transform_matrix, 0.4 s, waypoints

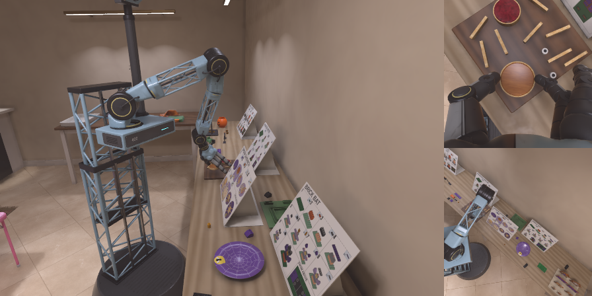R 241 509 79, 3 50 -86, 100 -7 0, 70, tips 0 -49 176, 30 111 167, 0 45 178, -30 111 167. Base. Camera 1153 -839 792, -50 80 -34, 85 53 -2
matrix: 0.064 0.997 0.034 0.241 0.862 -0.073 0.501 0.509 0.502 -0.003 -0.865 0.079; gripper: 0.070; thumb: 0.000 -0.049 0.176; index: 0.030 0.111 0.167; middle: 0.000 0.045 0.178; ring: -0.030 0.111 0.167
base: 0.000 0.000 0.000

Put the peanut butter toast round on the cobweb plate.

matrix: 0.082 0.996 0.044 0.278 0.847 -0.093 0.523 0.476 0.525 -0.005 -0.851 0.220; gripper: 0.056; thumb: 0.000 -0.045 0.176; middle: 0.000 0.040 0.177
